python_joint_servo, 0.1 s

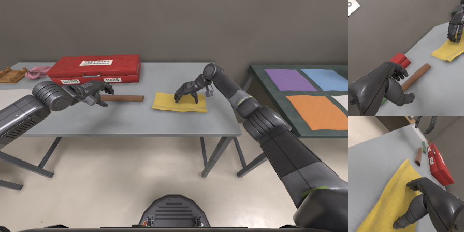R joints 67 13 -53 46 83 -70 -69, 624 -70 878, 14 0 -99, 8 100 1, 96, tips 15 -12 123, 21 106 124, 4 106 125, -13 107 122, -28 104 102. L joints 47 69 -47 110 52 -44 30, 536 310 981, 32 -9 -94, -91 24 -33, 50, tips 15 -14 124, 21 -79 125, 4 -79 125, -12 -80 122, -28 -82 109. Torso joints 310. Base. Head 0 49. Camera 85 2 1396, 64 0 -77, 0 -100 0
right.servo_j([1.177, 0.230, -0.928, 0.795, 1.448, -1.227, -1.213])
right.gripper.move(0.096)
right.move_thumb(0.015, -0.012, 0.123)
right.move_index(0.021, 0.106, 0.124)
right.move_middle(0.004, 0.106, 0.125)
right.move_ring(-0.013, 0.107, 0.122)
right.move_little(-0.028, 0.104, 0.102)
left.servo_j([0.822, 1.198, -0.817, 1.926, 0.902, -0.763, 0.526])
left.gripper.move(0.050)
left.move_thumb(0.015, -0.014, 0.124)
left.move_index(0.021, -0.079, 0.125)
left.move_middle(0.004, -0.079, 0.125)
left.move_ring(-0.012, -0.080, 0.122)
left.move_little(-0.028, -0.082, 0.109)
torso.move(0.310)
base.move(0.000, 0.000, 0.000)
head.move(0.000, 0.849)

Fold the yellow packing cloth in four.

right.servo_j([1.169, 0.226, -0.927, 0.784, 1.446, -1.217, -1.224])
right.move_index(0.021, 0.105, 0.124)
right.move_middle(0.004, 0.107, 0.125)
right.move_ring(-0.013, 0.106, 0.122)
right.move_little(-0.028, 0.105, 0.102)
left.servo_j([0.807, 1.220, -0.812, 1.937, 0.902, -0.742, 0.532])
left.move_thumb(0.015, -0.015, 0.124)
